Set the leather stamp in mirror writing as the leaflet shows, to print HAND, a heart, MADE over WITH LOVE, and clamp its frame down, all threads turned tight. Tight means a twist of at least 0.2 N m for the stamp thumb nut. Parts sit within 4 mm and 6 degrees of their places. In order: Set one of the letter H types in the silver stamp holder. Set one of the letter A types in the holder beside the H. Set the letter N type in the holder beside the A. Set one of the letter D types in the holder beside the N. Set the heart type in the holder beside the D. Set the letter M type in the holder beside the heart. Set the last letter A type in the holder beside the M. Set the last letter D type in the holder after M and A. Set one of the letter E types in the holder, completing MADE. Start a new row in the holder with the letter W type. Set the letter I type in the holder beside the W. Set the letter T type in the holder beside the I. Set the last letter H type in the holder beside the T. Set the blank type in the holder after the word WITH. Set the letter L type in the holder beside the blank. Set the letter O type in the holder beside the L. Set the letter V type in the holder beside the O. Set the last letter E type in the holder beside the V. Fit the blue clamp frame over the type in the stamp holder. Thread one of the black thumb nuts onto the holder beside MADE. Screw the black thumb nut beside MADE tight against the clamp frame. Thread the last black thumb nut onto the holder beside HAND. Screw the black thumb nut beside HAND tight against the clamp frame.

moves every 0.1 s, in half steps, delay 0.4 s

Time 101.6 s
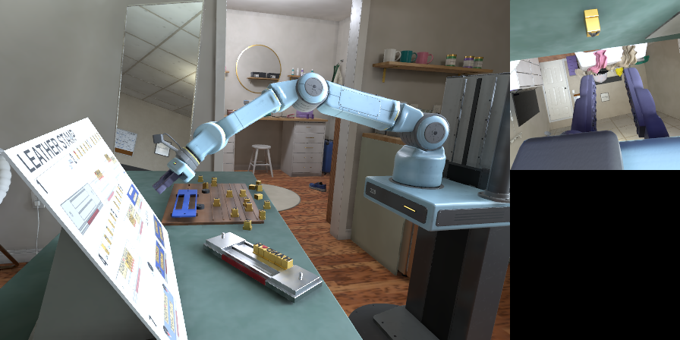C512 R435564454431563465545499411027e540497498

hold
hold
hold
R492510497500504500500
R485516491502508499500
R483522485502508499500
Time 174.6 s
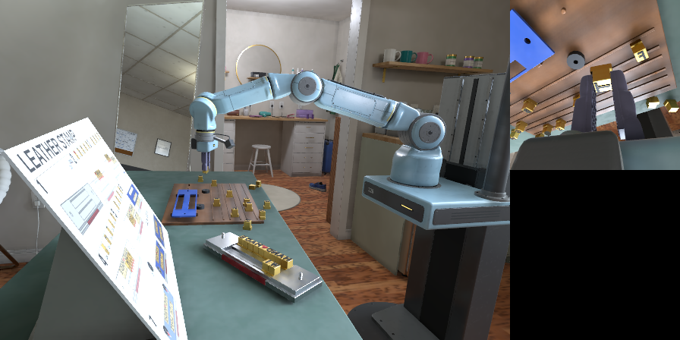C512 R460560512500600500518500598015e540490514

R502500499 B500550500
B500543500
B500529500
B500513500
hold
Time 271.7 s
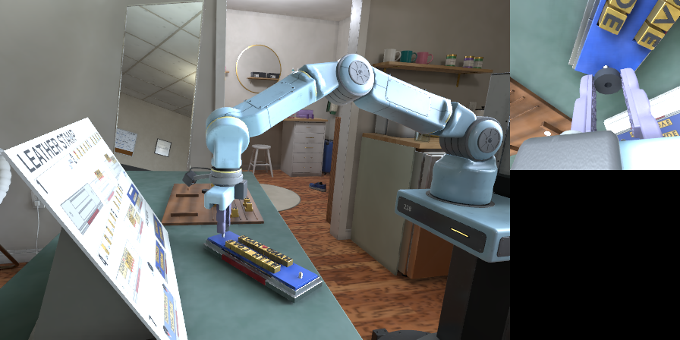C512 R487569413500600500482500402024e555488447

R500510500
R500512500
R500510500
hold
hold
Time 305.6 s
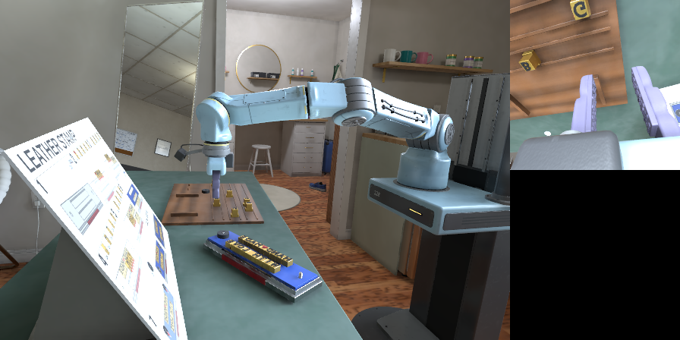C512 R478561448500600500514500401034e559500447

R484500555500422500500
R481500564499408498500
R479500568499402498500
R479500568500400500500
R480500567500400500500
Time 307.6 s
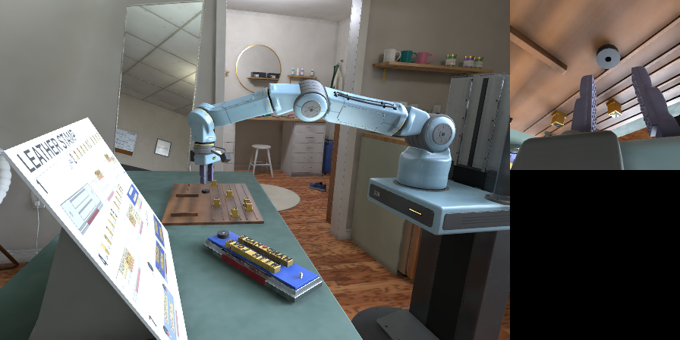C512 R462570500501600499538500593034e541501492

hold
hold
R501500497
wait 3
R496512502
R493524503
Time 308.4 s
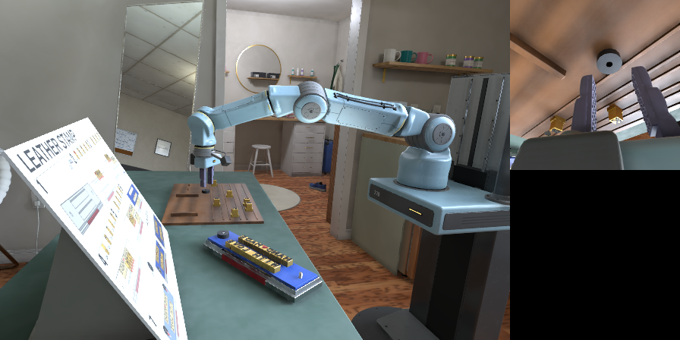C512 R462571500500600500538500592034e541501491

R495528504
R500520504
R501512502
hold
R500500500
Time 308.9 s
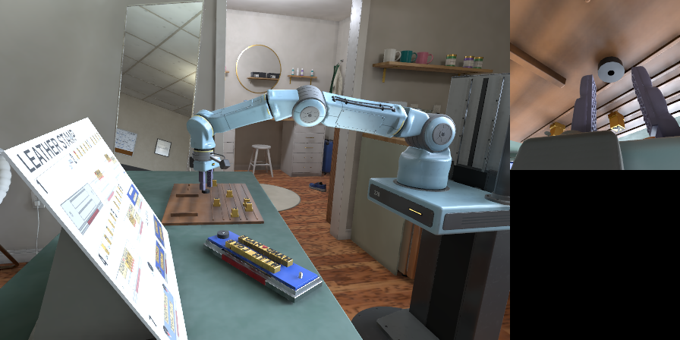C512 R461575500500600500538500592034e540505493

R500500500501500502466
hold
hold
hold
hold
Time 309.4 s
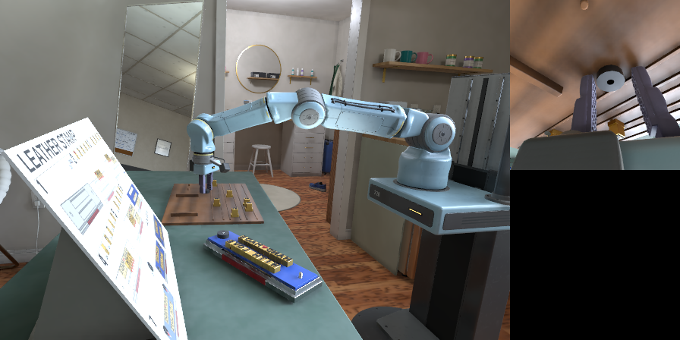C512 R461576501500600500538500592031e540505492

hold
R500498500
R500482500
R500464500
R500444500
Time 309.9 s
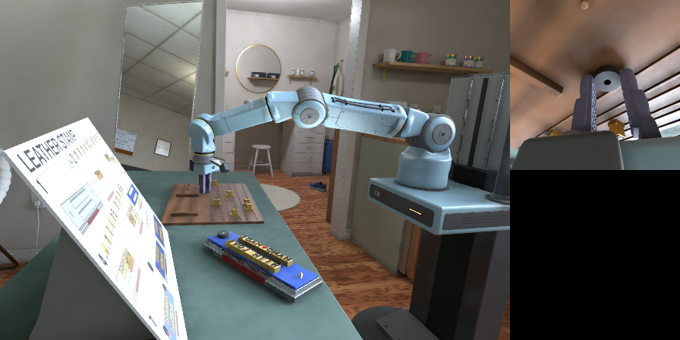C512 R461576500500600500538500592023e540505492

R500436500
R500448500
R500468500
R500486500
hold
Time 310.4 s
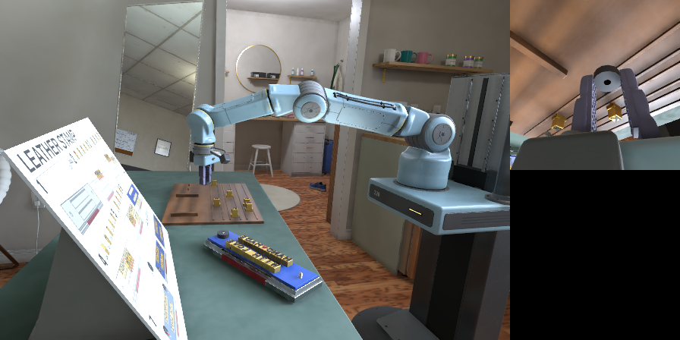C512 R461566501499600500538500592023e541499492

hold
hold
B500505500
B500517500
B500532500
B500542501
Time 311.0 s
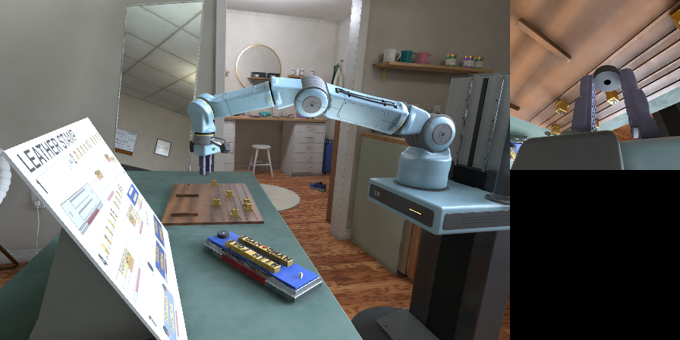C512 R461561500500600500538500592023e541497492

B500544501
B500537501
B500523500
hold
hold
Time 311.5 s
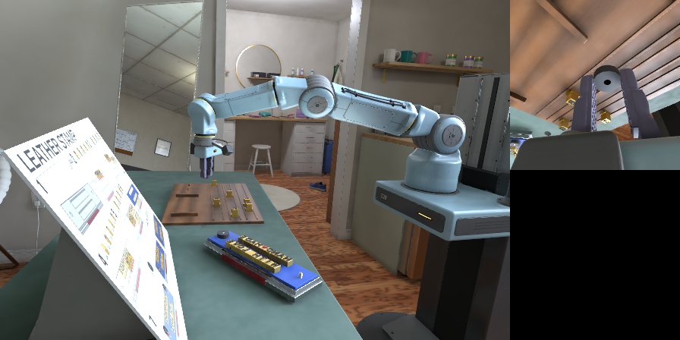C512 R464561486500600500538500592023e545497476

hold
hold
hold
hold
R505500491500490500500
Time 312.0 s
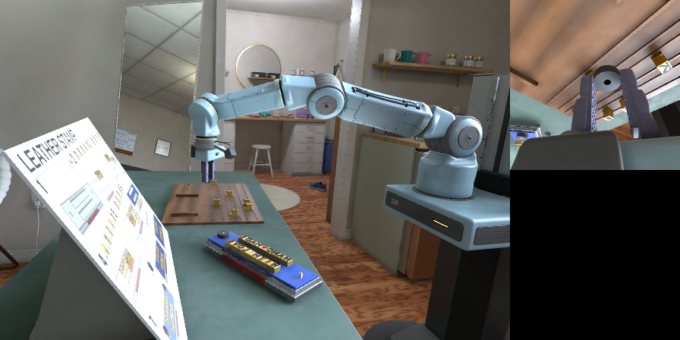C512 R466561479500600500538500592023e547497471

R512500478500478500500
R525498455500458500500
R537500437500438500500
R547500415500418500500
R556500401500404500500
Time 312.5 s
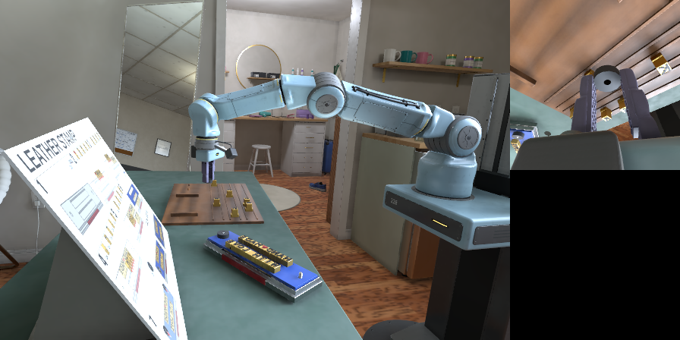C512 R467561476500600500531500595023e548494469

R559500393500394500500
R562498389499392498500
R561498392499392498500
R561500392500392500500
R561500392500394500500
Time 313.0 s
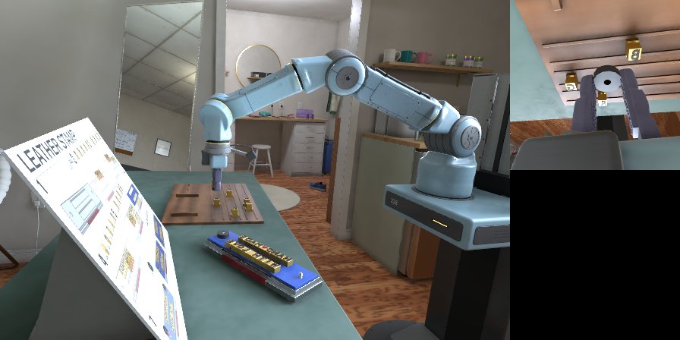C512 R480561453499600499454500589023e556479456

R561500392500394500500e528480462
R560500390499392498500e526486463
R560500390499392498500e521492467
R559500393499392498500e519498468
R559500393500394500500
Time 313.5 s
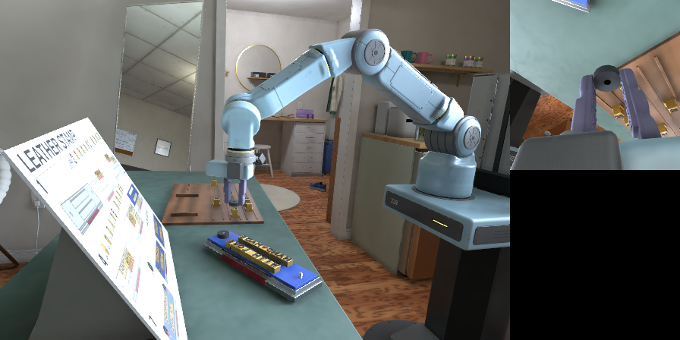C512 R497561424500600500400500508023e564470447

R556500396500398500500
R555500403499404498500
R547500415497414499500
R541500427497426499500
R532506441500442500500
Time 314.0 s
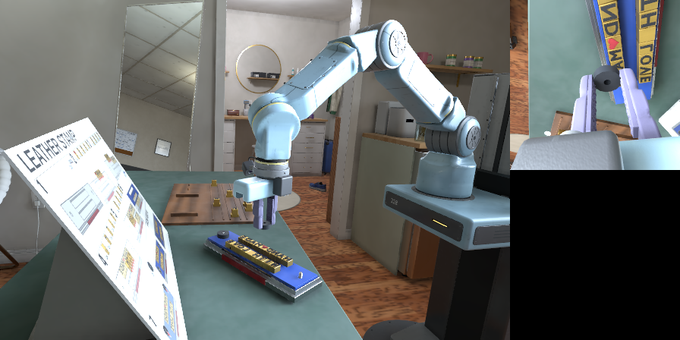C512 R513561394500600501440501420023e569470437

R525514455500456500500
R514520472500474500500
R506522489499490498500
R501516497
R498504501500500500500
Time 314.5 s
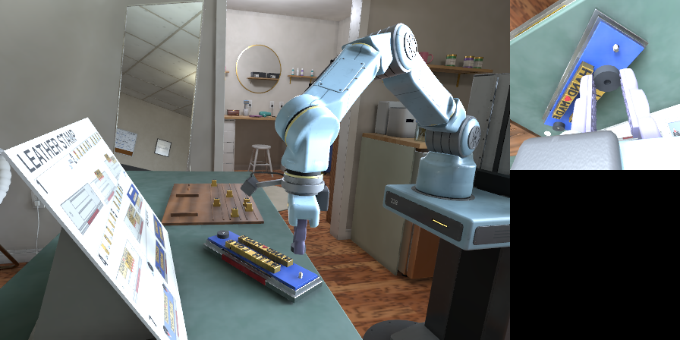C512 R523563376500600500500500400023e571475430

hold
hold
hold
hold
R501500502
hold
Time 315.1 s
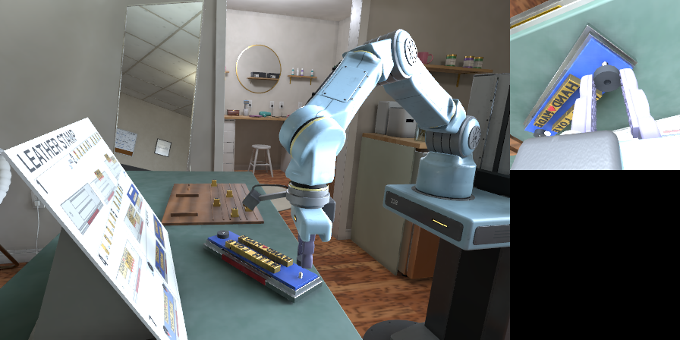C512 R524566374501600500504500400023e571477429

R499500503
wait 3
R500502500500492500500
R497504499500484500500
R493508499500474500500
R491510499500468500500
R493510499500468500500
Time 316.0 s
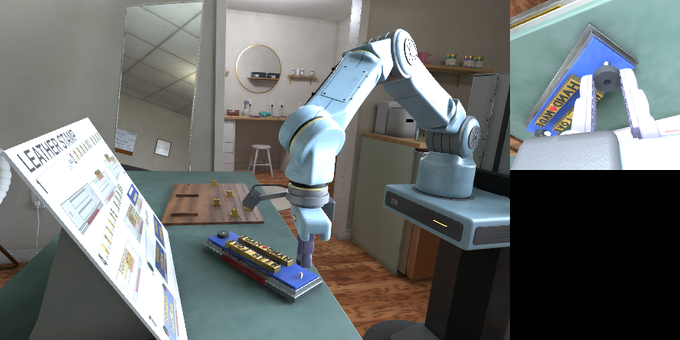C512 R524566375501600500505500400023e571477430

R495508498498470501500
R495506498498478501500
R496504500500488500500
R498506501
R500506500
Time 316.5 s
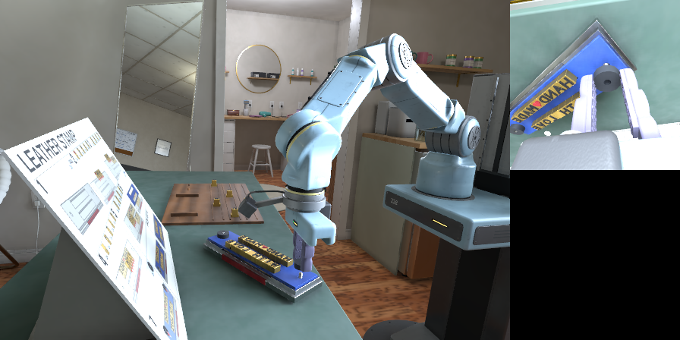C512 R522568374500600500530500405023e568480430

R500508500
R500508500
R500510500
R500510500
R500510500
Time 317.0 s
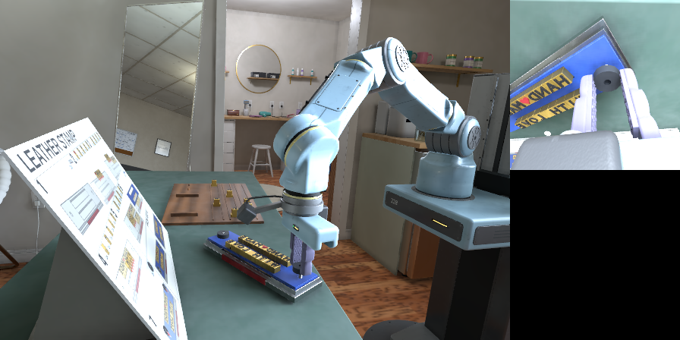C512 R521569374500600500538500408023e568481430

hold
hold
hold
R503502501501542502500
R508502503501586502500
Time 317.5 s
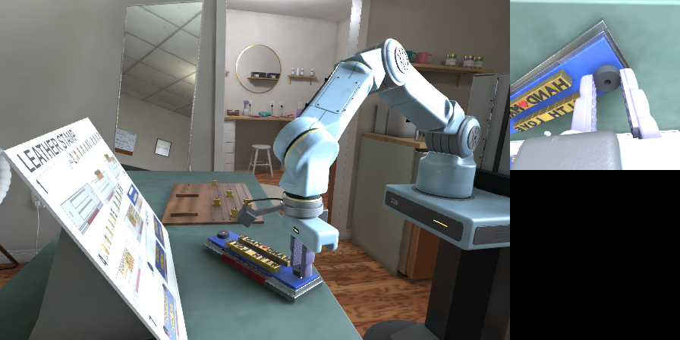C512 R522571374500600500538500408023e567482430

R512502502501604502500
R511502500501606502500
R511502500501608502500e530486472
R510502498503610501500
R509502496503612501500
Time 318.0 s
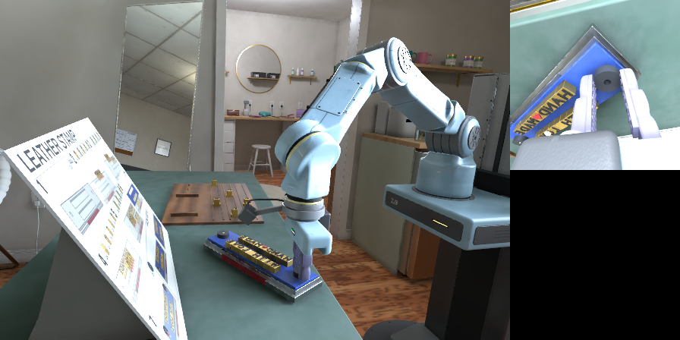C512 R523571375500600500498500400023e570480428

R508502494503614501500
R506502493503616501500
R504502494503618501500
R501502493503618501500
R500502494502618499500
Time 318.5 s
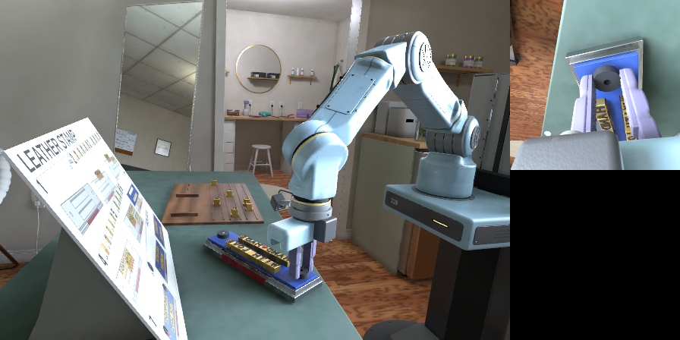C512 R525571373500600499414500450023e577478421

R498502494502618499500
R494502496503620501500
R493500499502620499500e524524468
R491500499502620499500
R492500501502618499500
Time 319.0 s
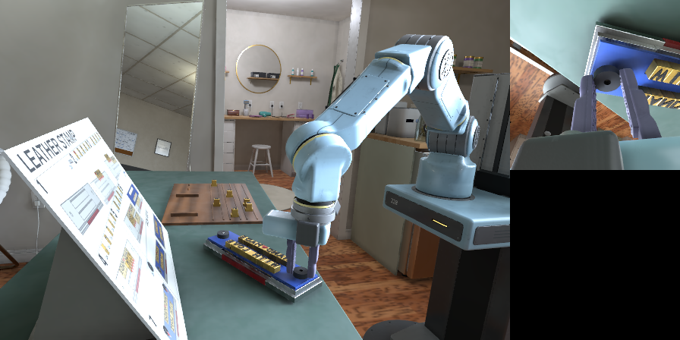C512 R526571370500600499416500554023e583481413

R491500504502620499500
R490500506502618499500
R490500508502618499500
R491500510502618499500
R494500511502620499500
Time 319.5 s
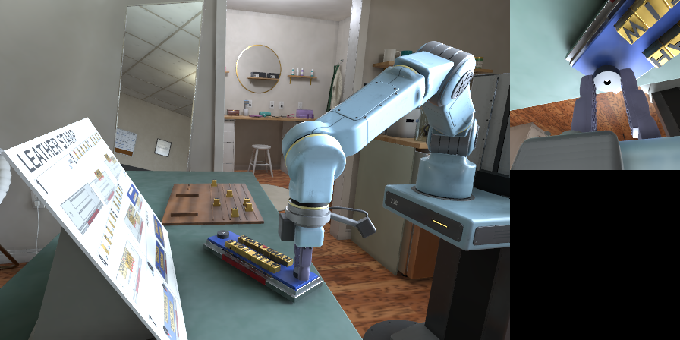C512 R523571369500600499512501599023e588487406

R495500513502620499500
R496500512502618499500
R499500513502616499500e520524481
R501500513501618502500e523526477
R503500512501618502500e522524480
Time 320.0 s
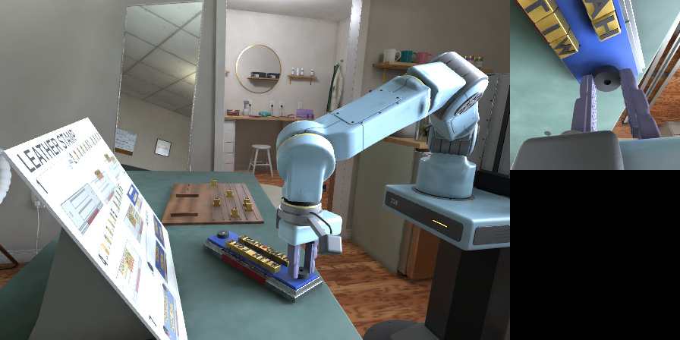C512 R521572370500600499594500533023e591493402

R505498511501618502500e525522481
R506498508501618502500e522526480
R508498508501616502500
R505498507501600502500
R502498504501558502500
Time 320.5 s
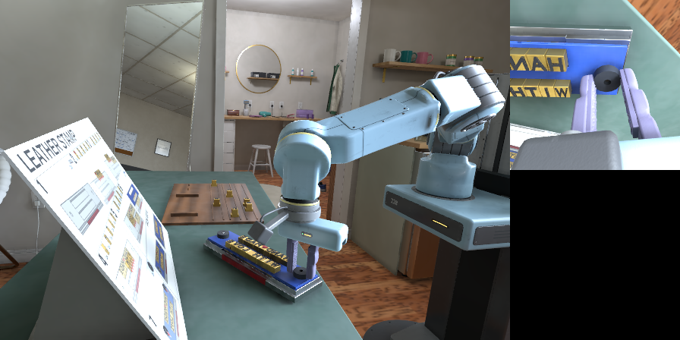C512 R521572373500600500572500431023e597499397

hold
hold
R495498504501500502512
hold
hold
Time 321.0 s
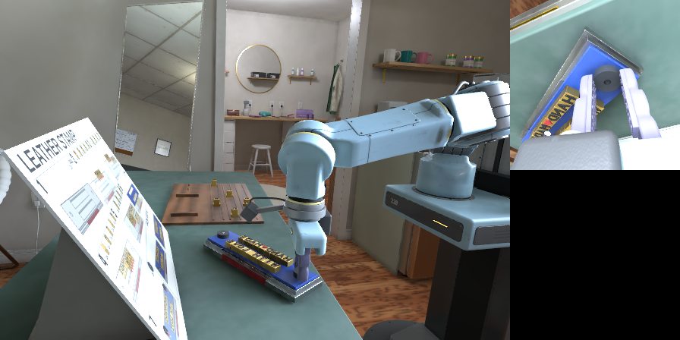C512 R523572374500600499500499400023e601504394

R500500500
hold
R503498503
R507494506502498499500
R502490504502466499500
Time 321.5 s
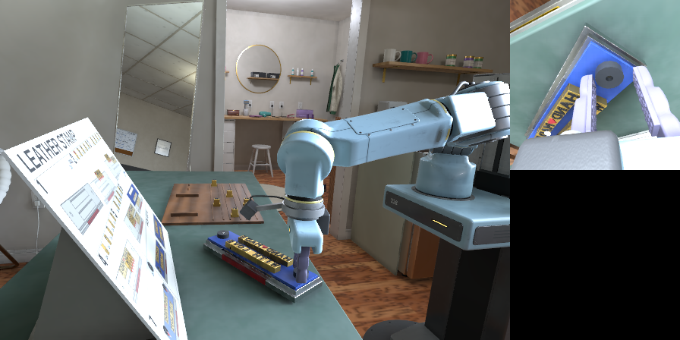C512 R523572375500600500500500400035e601503394

R491492499499420498500
R485494495499392498500
R485496491500384500500
R488498488500382500500e475484517
R490500487499382498500
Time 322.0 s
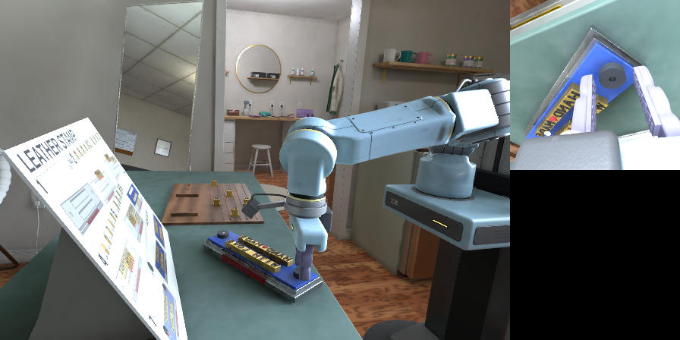C512 R523570375500600500518500402035e600500395

R494500485499382498500
R497500482500382500500
R501500482500380500500
R505500485501382497500
R507500486501382497500
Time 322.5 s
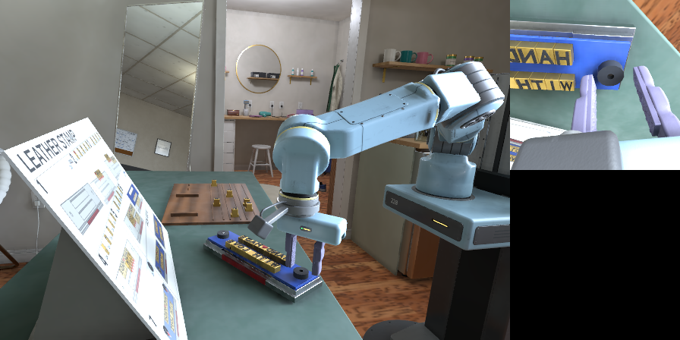C512 R520570373500600500596500470035e593494400

R510500487500382500500e494484511
R515500489500382500500e498480510
R517500493499382498500e493478514
R517500499499382498500
R518500501500382500500
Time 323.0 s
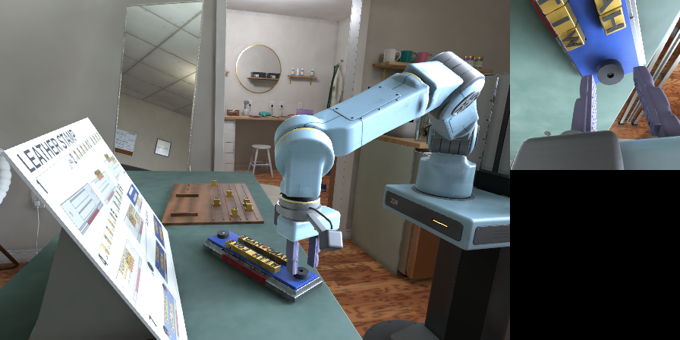C512 R521570368500600500569500573035e589490405

R517498504500382500500
R515500509501382497500
R512500512501382497500
R510498513500382500500
R509500516498382501500
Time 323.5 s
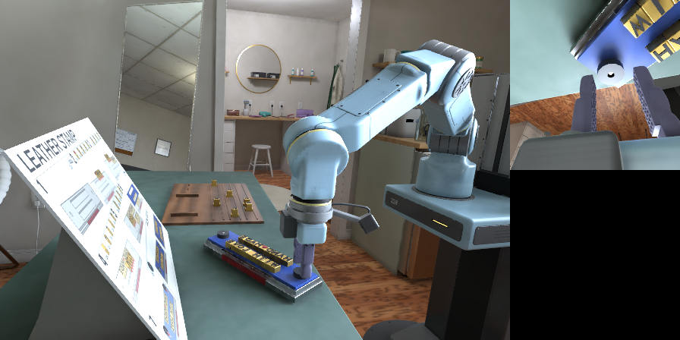C512 R525569367500600500465500594035e586483410

R505500517499382498500e480482530
R499500518499386498500e479490526
R495500515499386498500e475492532
R491500515500386500500
R488500514500388500500
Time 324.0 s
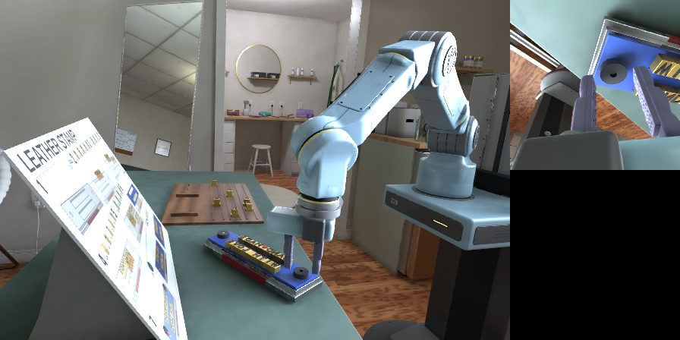C512 R528569371500600500400500510035e581477418

R489502509499390498500
R486504508499392498500
R484508504499392498500
R485508500499394498500
R486508497499400498500
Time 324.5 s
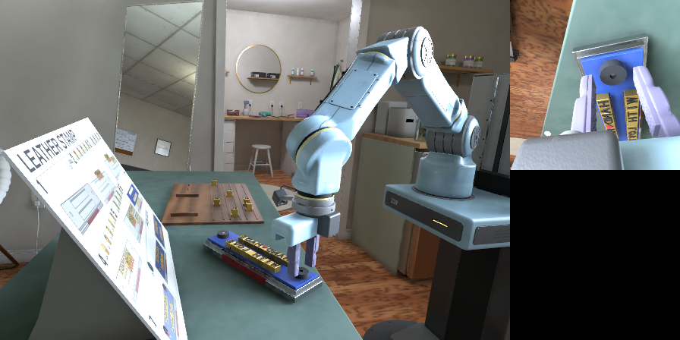C512 R526569375500600500444500417035e573476426

R488504498500436500500
R496502502500478500500
hold
hold
R502502495500500500500
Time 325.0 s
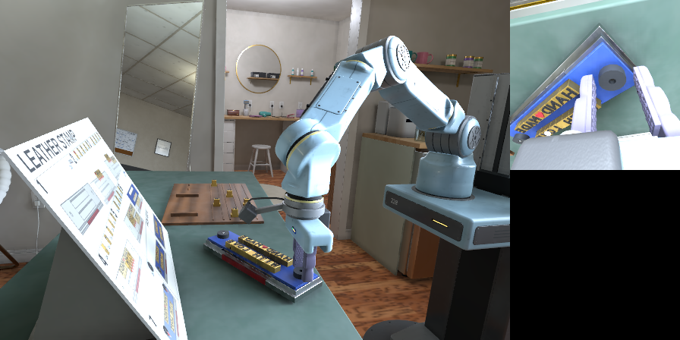C512 R522571376500600500535500406035e567481431

R504504490500500500465
hold
hold
hold
hold
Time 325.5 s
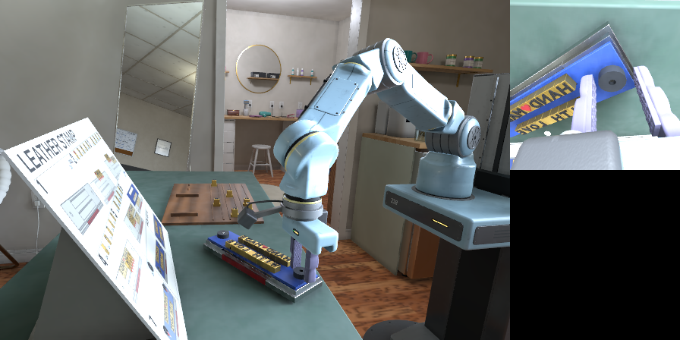C512 R522572375500600500538500408034e567482431

hold
R502502499500506500500
R506502500500542500500
R509502501500582500500
R513502499500602500500
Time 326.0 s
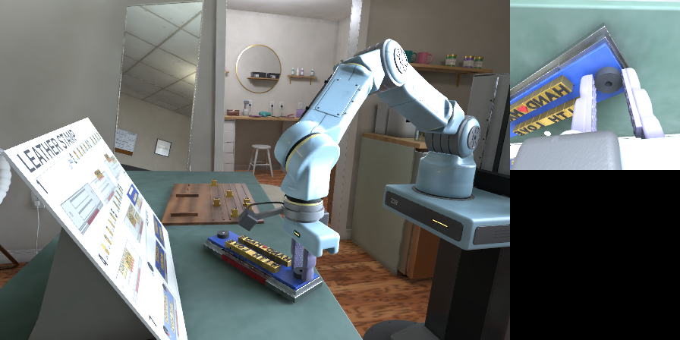C512 R522572375500600500538500408025e567482431

R512502497501608502500e528486473
R511502495501610502500e531488470
R510502494501612502500
R510502492501612502500
R508502492501612502500
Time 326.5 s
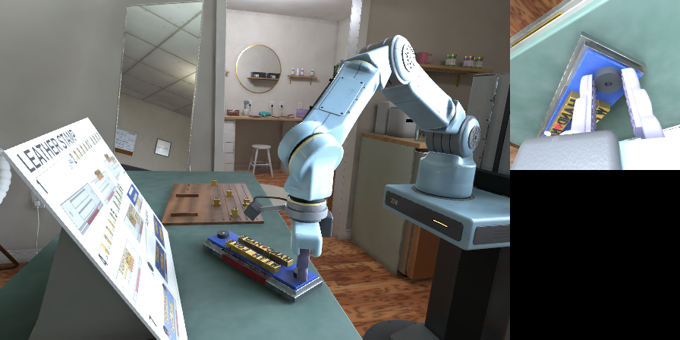C512 R524572374500600500469500405025e571479427

R505502491501614502500
R502502490501618502500
R501502491501618502500
R499502492502618499500
R497502493502620499500
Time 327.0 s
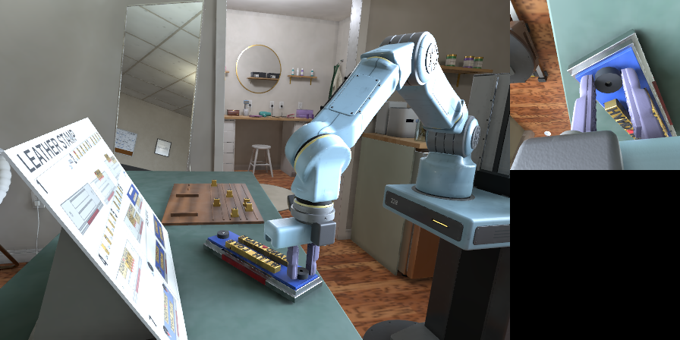C512 R526572372500600500402500480025e578479419

R495502493503618501500e527522467
R494502496502620499500e524526468
R493502499502620499500
R492502501502618499500
R493502503502620499500
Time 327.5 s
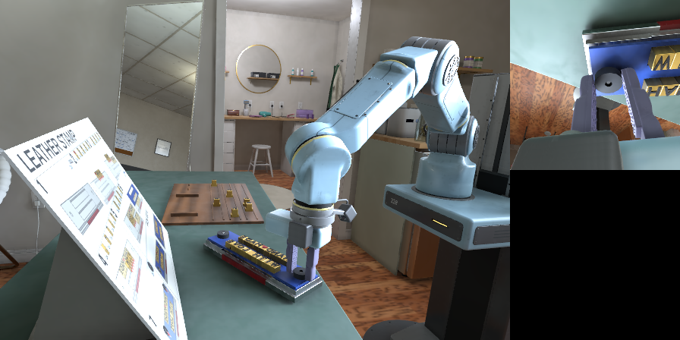C512 R525572369500600499438500579025e584483411

R493502505502620499500
R494502507502618499500
R497502508502618499500
R498502510502620499500
R499502509500620500500
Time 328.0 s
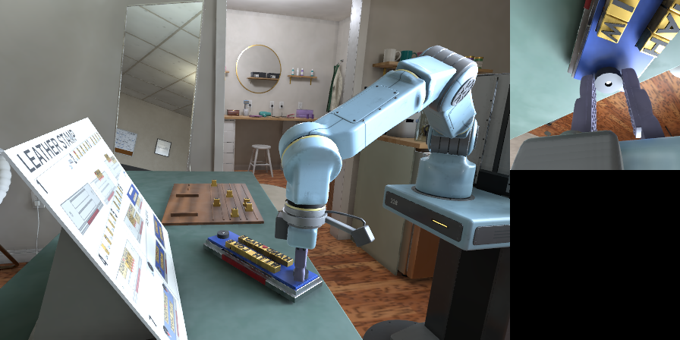C512 R522572369500600499544501590025e588489405

R502502510500620500500e523524477
R504502509500618500500
R506502508500620500500
R508502508500620500500
R510502504501618502500
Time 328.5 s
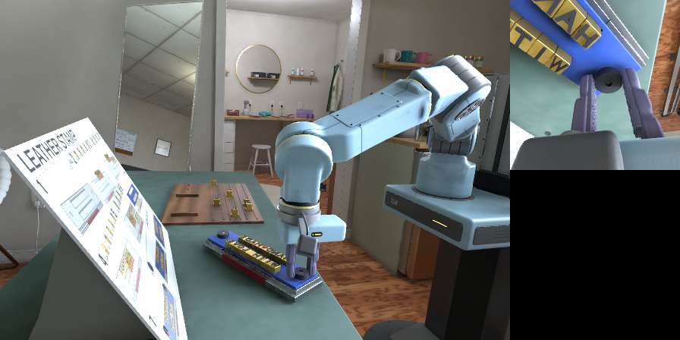C512 R520572372500600500600500501025e592494401

R512502504501618502500
R512502502501614502500
R511500500501600502500
R506500498501558502500
hold
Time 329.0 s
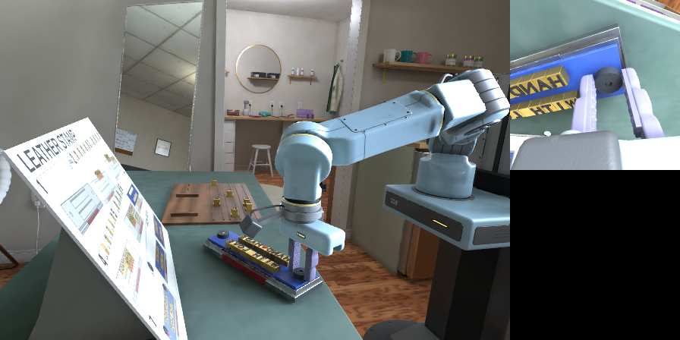C512 R522572374500600500545500411025e598500396

hold
R499500498500500500510
hold
hold
hold
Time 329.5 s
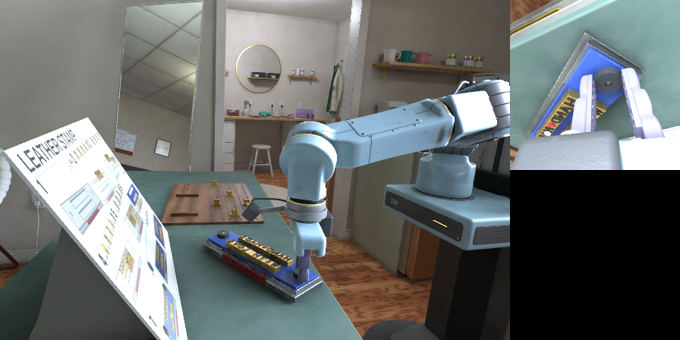C512 R524572374500600500500500400025e601503394

hold
R500496500
R500492504500496500500e506496500
R496488506500464500500e497490503
R488490503500420500500
R484494498500392500500
